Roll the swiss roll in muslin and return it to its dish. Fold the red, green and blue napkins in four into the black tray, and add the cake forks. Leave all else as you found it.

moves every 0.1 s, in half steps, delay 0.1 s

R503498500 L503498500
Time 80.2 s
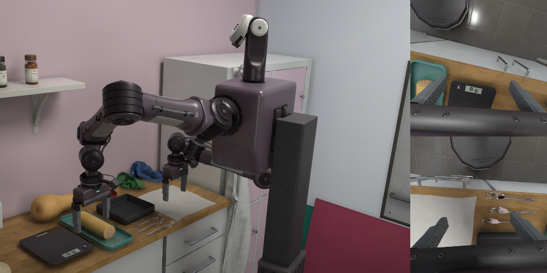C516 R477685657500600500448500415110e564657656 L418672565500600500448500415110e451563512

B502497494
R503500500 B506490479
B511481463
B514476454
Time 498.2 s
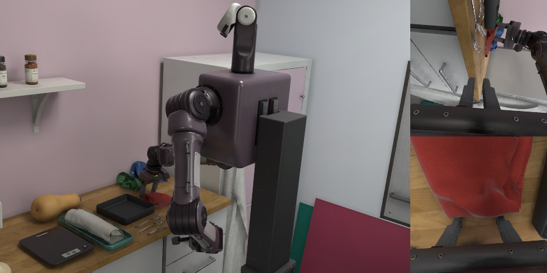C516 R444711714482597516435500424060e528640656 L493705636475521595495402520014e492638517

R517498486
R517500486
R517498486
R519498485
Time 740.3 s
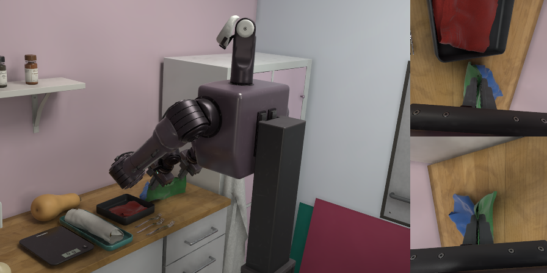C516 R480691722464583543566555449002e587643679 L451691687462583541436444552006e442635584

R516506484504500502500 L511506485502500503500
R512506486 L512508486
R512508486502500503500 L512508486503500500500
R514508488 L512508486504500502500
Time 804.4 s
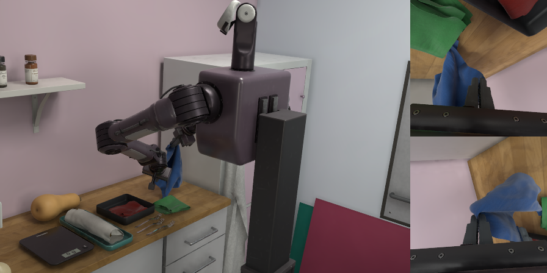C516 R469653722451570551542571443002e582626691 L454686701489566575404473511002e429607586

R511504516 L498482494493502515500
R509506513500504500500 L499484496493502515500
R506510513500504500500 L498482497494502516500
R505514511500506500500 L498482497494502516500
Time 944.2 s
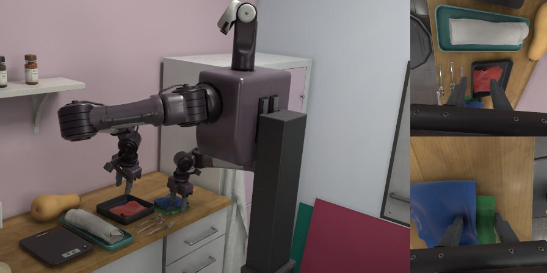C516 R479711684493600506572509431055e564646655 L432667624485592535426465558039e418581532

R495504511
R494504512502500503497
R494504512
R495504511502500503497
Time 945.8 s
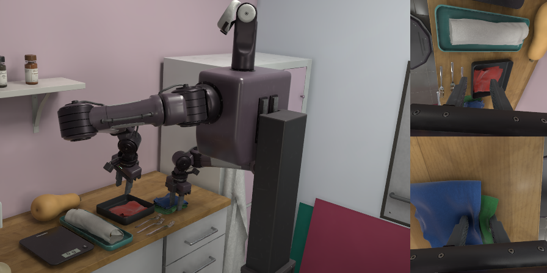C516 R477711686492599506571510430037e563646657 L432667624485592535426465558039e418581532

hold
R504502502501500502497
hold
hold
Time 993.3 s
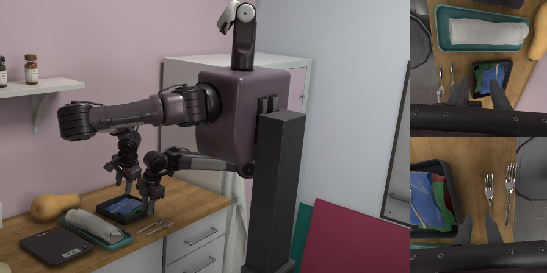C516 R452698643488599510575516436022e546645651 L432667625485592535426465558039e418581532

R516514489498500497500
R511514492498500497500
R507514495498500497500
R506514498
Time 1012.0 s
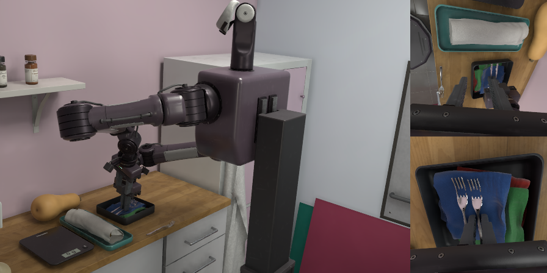C516 R426707668489599509579514441009e519632660 L432667625485592535426465558039e418581532

hold
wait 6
R503496500
hold
hold
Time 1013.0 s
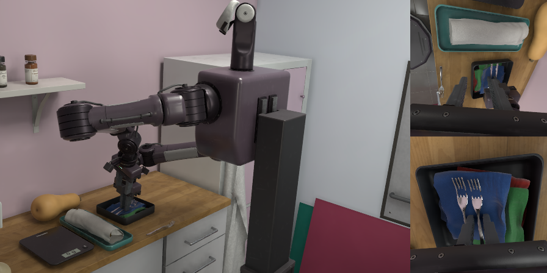C516 R426707668489599509579514441015e519632660 L432667625485592535426465558039e418581532

R504496499
R504492499
R504488499
R504484499
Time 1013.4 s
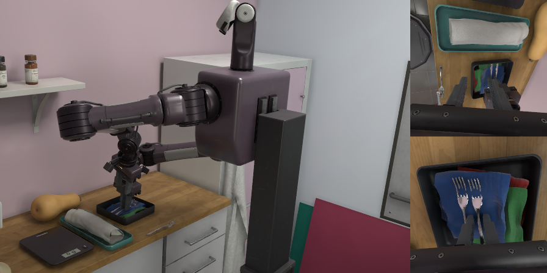C516 R426706668489599509579514441015e520632660 L432667625485592535426465558039e418581532

R506480498
R506474498
R506472498
R506476498
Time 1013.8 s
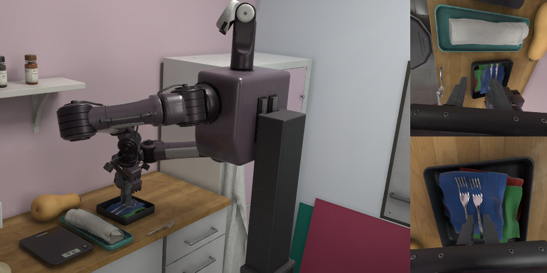C516 R427702668489599509579514441015e521633660 L432667625485592535426465558039e418581532

R506478498
R505482497
R503488498
hold
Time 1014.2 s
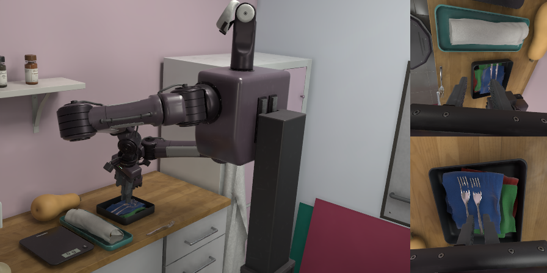C516 R427698667489599509579514441015e522634659 L432667625485592535426465558039e418581532

R503496500
hold
hold
R508498497
R513496494501500502503
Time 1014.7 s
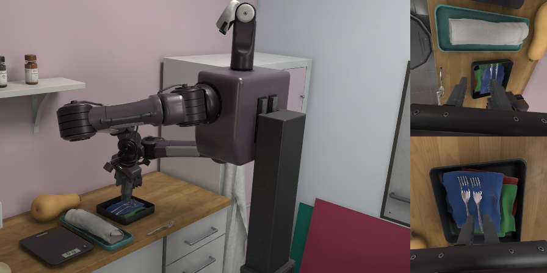C516 R427697667489599509579514441015e522634659 L432667625485592535426465558039e418581532

R520496486501502502500
R528496480
R532496475501502502500
R537496472502504503504
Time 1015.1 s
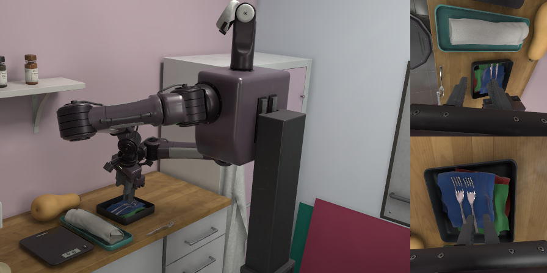C516 R431697665488599509579515440015e526637657 L432667625485592535426465558039e418581532

R540494470
R541494469501504502500
R543494467501504502500
R544494465500504503500
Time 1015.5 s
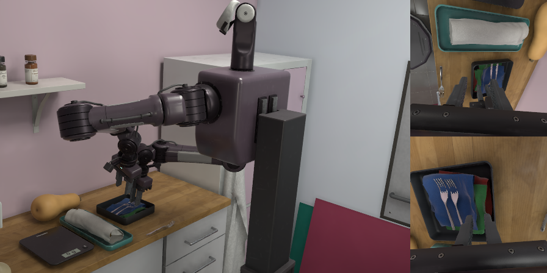C516 R439696658487598511577517438019e535641655 L432667624485592535426465558039e418581532

R543496467500504503500
R540496470501504502503
R537498472
R533498474500502500500
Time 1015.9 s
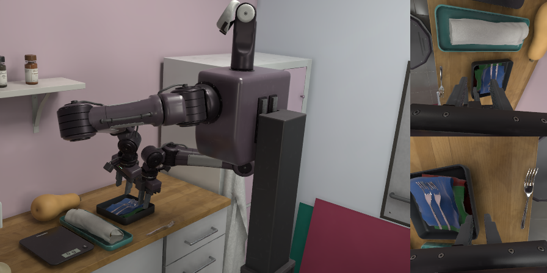C516 R448695650485598512574519436019e546645653 L432667625485592535426465558039e418581532

R529500479
R527502479498504501500
R527504479
R529506479499502498500
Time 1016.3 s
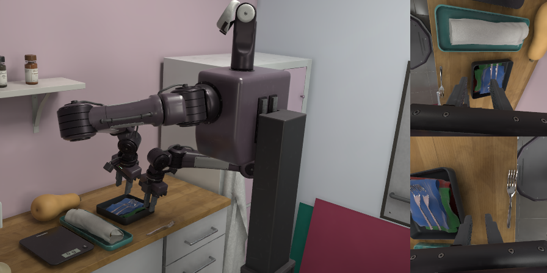C516 R454695645485598512573519434022e551646653 L432667625485592535426465558039e418581532

R529506479498502497500
R528510480496504498500
R525512483496504498500
R523512484498502497500
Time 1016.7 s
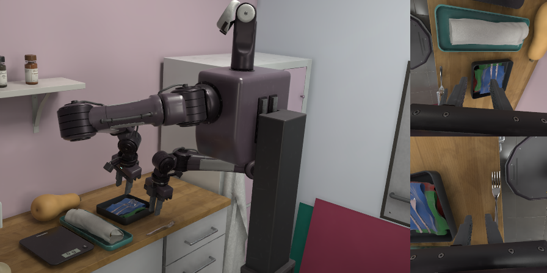C516 R459697641487599511572517433022e554646652 L432667625485592535426465558039e418581532

R521512485498502497500
R518512487
R515512490498502497500
R510512493
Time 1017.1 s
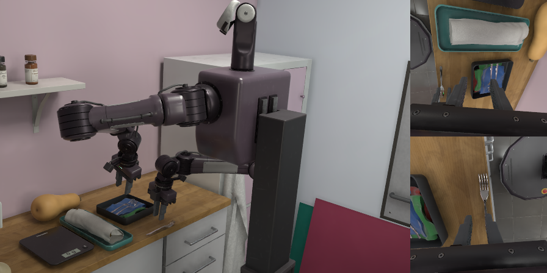C516 R464700638489599509571514431022e557647651 L432667625485592535426465558039e418581532

R507512495497500500500
R506512498497500500500
R504516499498500497500
R504516499
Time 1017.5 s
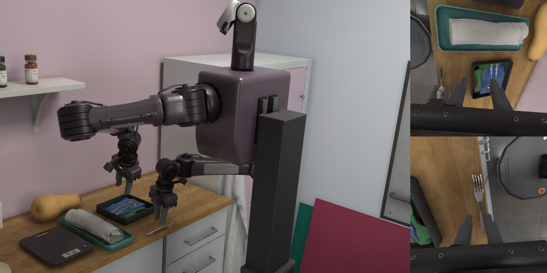C516 R465703636491599507571512431022e558647650 L432667625485592535426465558039e418581532

R503514498499500498500
R504516499
R503514500497500500500
R503514500
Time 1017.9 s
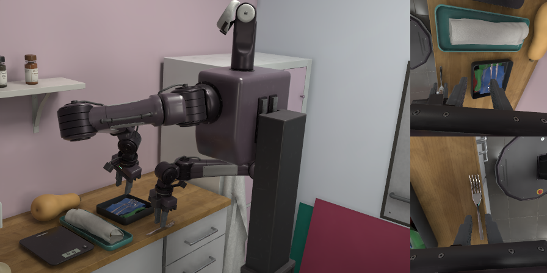C516 R465707636492599507571510430022e557647650 L432667625485592535426465558039e418581532

R503512498
R503510500
R503510500
R503510500
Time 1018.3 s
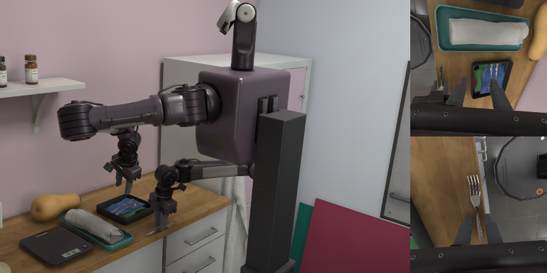C516 R465710636493600506571509430022e556647651 L432667625485592535426465558039e418581532

R503506500
R503504500
hold
hold
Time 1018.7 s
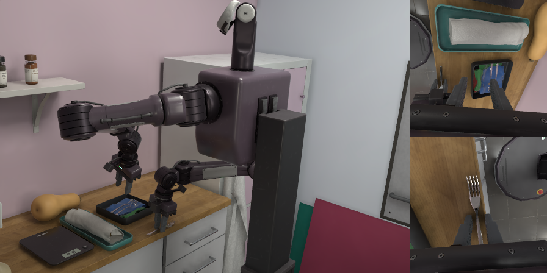C516 R465712636493600505571509430022e556646651 L432667625485592535426465558039e418581532

hold
R503498500500500500496
hold
hold
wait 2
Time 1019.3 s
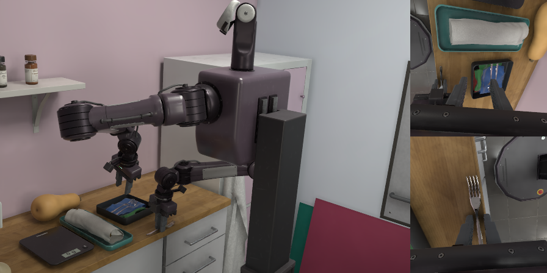C516 R465712636493600506571509430018e556646651 L432667625485592535426465558039e418581532

hold
R502498499500500500496
hold
R501500502500500500496
hold
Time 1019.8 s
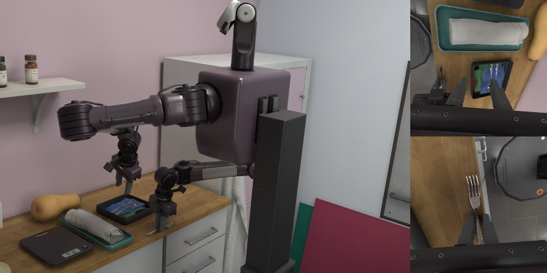C516 R465712636493600506571509430010e556646651 L432667625485592535426465558039e418581532

hold
R503498500
hold
hold
R503498500501500502503
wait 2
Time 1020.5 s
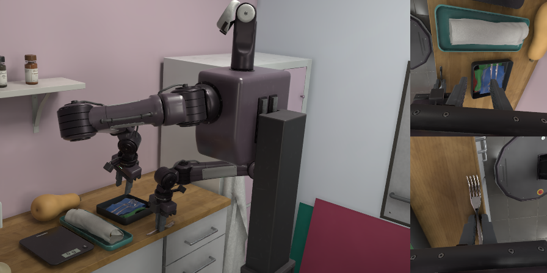C516 R465712636493600506571509430010e556646651 L432667625485592535426465558039e418581532

R503500500500500500496
hold
hold
R503498500500500500497
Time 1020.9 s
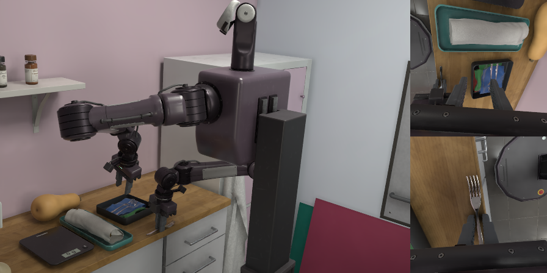C516 R465712636493600506571509430011e556646652 L432667625485592535426465558039e418581532

hold
R502498499500500500497
hold
hold
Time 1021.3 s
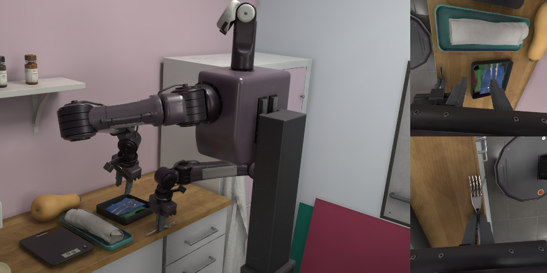C516 R465712636493600506571509430004e556646651 L432667625485592535426465558039e418581532

hold
hold
R503500500500500500505
hold
R503498500
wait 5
